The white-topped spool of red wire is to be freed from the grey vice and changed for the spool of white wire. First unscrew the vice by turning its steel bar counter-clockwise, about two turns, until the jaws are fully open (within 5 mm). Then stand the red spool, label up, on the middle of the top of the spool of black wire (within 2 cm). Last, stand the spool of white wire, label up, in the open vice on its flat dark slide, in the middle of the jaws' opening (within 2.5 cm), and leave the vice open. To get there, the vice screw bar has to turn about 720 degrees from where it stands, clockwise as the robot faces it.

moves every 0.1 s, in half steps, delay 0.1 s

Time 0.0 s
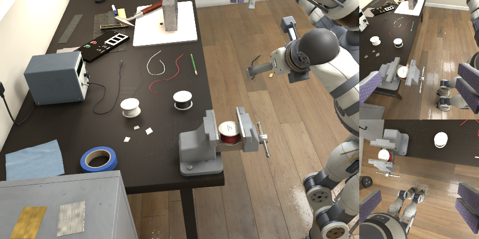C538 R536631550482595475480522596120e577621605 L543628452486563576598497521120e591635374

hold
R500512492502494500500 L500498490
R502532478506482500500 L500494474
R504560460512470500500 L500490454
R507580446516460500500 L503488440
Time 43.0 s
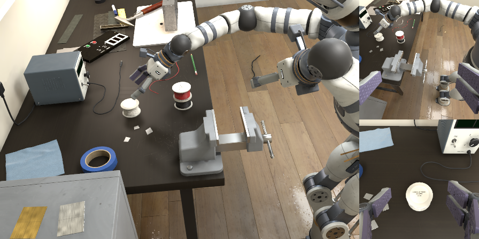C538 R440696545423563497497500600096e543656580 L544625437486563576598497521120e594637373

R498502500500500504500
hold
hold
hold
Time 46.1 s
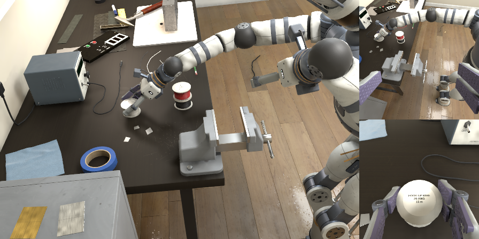C538 R432713544421562497497500600065e540666568 L543625438486563576598497521120e595637373

R548414461e512454546
R552406457500496500500e512450538
R557406453500494498500e512450530
R561410449498494498500e510452522
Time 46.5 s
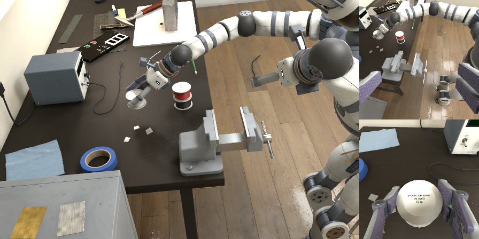C538 R440698537421561496495499600065e542658577 L544625437486563577598497521120e594637373

R569420443498494498500e508458516
R575432435e506462508
R581444431500496498500e504466500
R585462427500496498500e500472492
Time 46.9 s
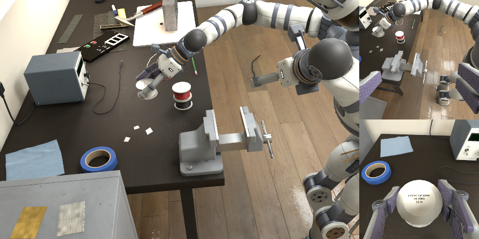C538 R454682526421561493491500600065e544649581 L544625438486563577598497521120e594637373

R587474425500494500500e498478488
R591492423500494498500e494486482
R593496421500494498500e490486470
R593502421500496498500e486490460
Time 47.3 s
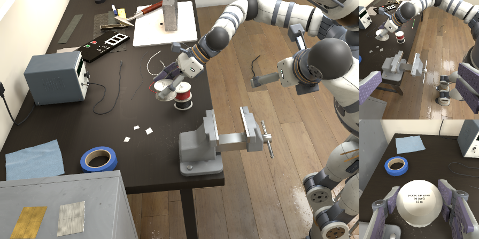C538 R471676512421561490488500599065e544645579 L544625438486563576598497521120e595637373

R591504421500496500500e486486456
R593504421500496498500e485488446
R591506423502494498500e485492438
R581514433
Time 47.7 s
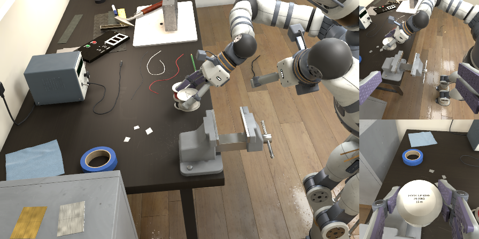C538 R489677497422561488486500599065e541643571 L544625438486563576598497521120e595637373

R565524445500496500500
R540534466
R518534484500498496500
R504524496502500486500
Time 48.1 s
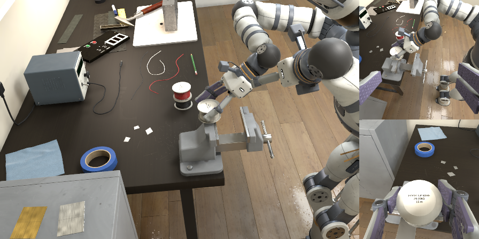C538 R502681486422561487483500599065e539643561 L544625437486563576598497521120e595637373

R502512500504500474500e500502498
R502512502506500466500e498506496
R502512502506500464500e498504492
R502512502506500464500
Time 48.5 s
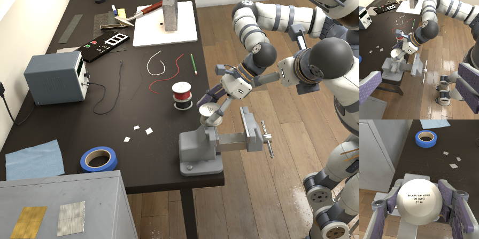C538 R503683486431572488483500599065e539643560 L544625438486563576598497521120e595637373

R502510500506500466500
R502510500506500466500
R504506500506500468500
R510492500504500478500
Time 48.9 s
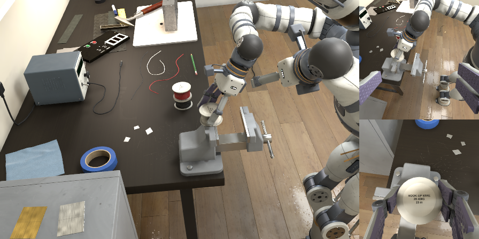C538 R503683486450586491483500599066e539642557 L544625438486563576598497521120e595637373

R518476496
R536472488e502488490
R556484479
R558496477
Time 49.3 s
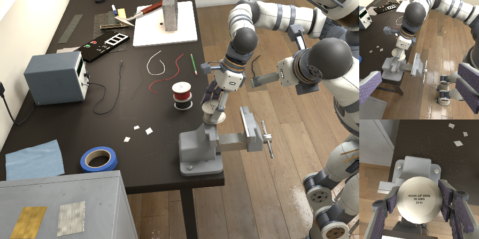C538 R507680485458590493483500599065e539640555 L544625438486563576598497521120e595637373

R548500481
R528500490
hold
hold
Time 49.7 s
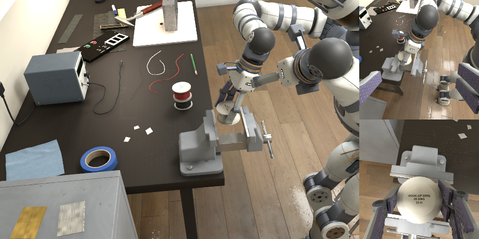C538 R516680481458590493483500599065e539638552 L544625438486563576598497521120e595637373

hold
R500518500
R502538500e494526502
R502558500e492538502
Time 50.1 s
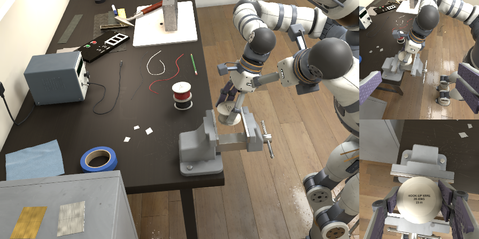C538 R516682481458590493483500599065e539640552 L544625438486563576598497521120e595637373

R500566500e492542504
R500566500
R502558500
R502542500
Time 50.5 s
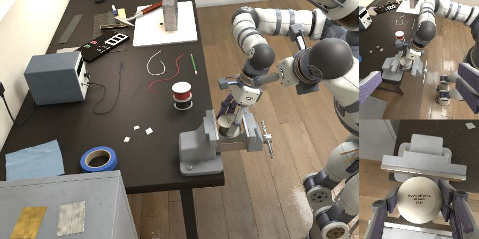C538 R516693481458590493483500599065e538646552 L544625438486563576598497521120e594637373

R500528500500500498530
R500514500
R500506500
hold
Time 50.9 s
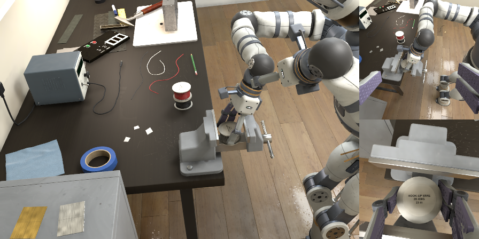C538 R516699481458591493483500599066e538648553 L544625438486563576598497521120e595637373

hold
hold
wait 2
R500480500
R500460500e502484500
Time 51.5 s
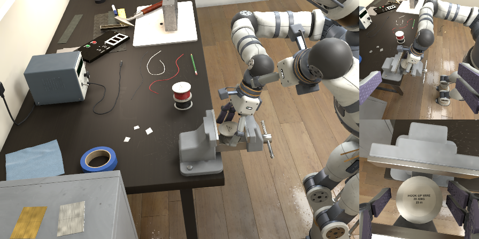C538 R517700481459591493483500599096e538649553 L544625438486563576598497521120e594637373

R500436500e504472498
R502426500e506464498
R508420504e508456502
R518422512
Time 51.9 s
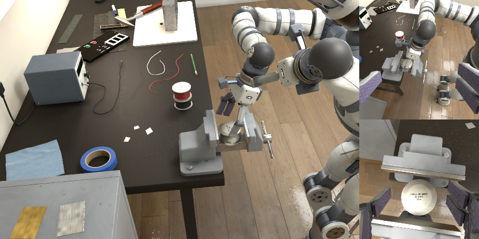C538 R517689481459591493483500599096e538644553 L544625438486563576598497521120e595637373

R532430524e516442522
R544442532e518444530
R542458532e516458530
R534472526e514470522
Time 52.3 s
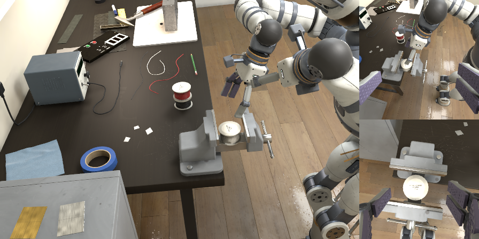C538 R522675485458591492483500599096e541633556 L544625437486563577598497521120e595637373

R518484514e512476510
hold
hold
hold
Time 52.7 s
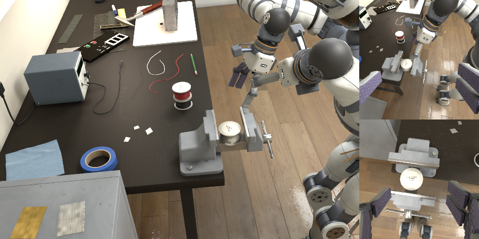C538 R527671489459591493483500599096e543629559 L544626438486563576598497521120e595637373

hold
hold
hold
hold
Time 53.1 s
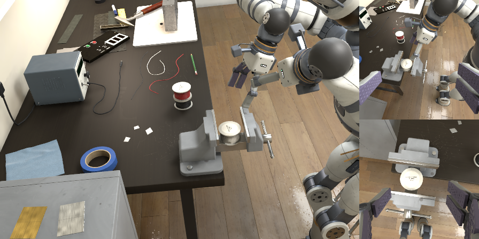C538 R527671489459591493483500599096e543629559 L544625438486563576598497521120e595637373

hold
hold
hold
hold
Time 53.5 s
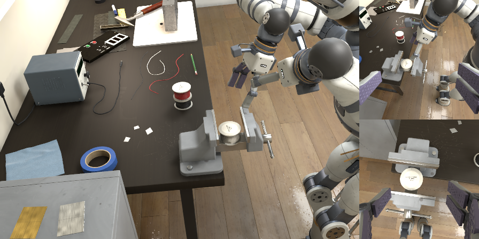C538 R527671489459591493483500599096e543629559 L544625438486563576598497521120e595637373

done
